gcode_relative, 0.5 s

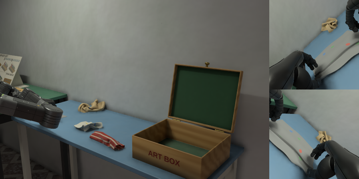R 513 -76 43, 28 0 -96, 95 14 27, 32, tips 14 23 125, 24 70 126, 6 70 126, -10 40 66, -21 39 59. L 515 127 44, 28 0 -96, -95 14 -28, 32, tips 15 -23 124, 24 -70 126, 7 -70 126, -10 -40 66, -22 -39 60. Base. Camera -429 -1535 615, 75 62 -25, 64 -77 -1

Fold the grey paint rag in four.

T1 G91 G1 X-5.7 Y-0.7 Z29.0 A0.0 B0.0 C0.0 S32.2
T2 G91 G1 X-5.4 Y1.1 Z28.2 A0.0 B0.0 C0.0 S31.6
